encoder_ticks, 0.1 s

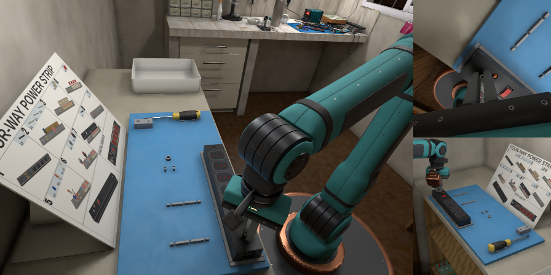R joints -29 -13 116 0 77 150, 459 221 65, 0 0 -100, 86 -51 0, 8. Camera 601 490 514, -12 -78 -61, -99 9 9
1715,1899,3370,2045,2922,3752,8

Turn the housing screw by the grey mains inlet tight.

1717,1900,3369,2045,2923,3954,0
